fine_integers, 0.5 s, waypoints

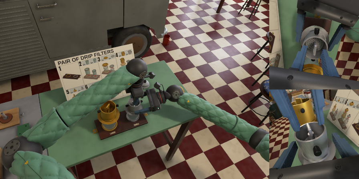R 714 148 124, 3 97 -26, 100 -3 0, 81. L 714 157 176, 0 0 -100, -100 -5 0, 33. Base. Camera 178 324 945, 60 -19 -78, -23 -97 5
71394,14829,12375,-14228,-13831,-10897,8119,71430,15702,17568,-22759,21641,26,3302,0,0,0

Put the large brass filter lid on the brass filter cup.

72792,5324,13708,-15671,-13370,-11126,7086,67816,21161,21642,-24732,20172,-2765,3302,-5,11,8
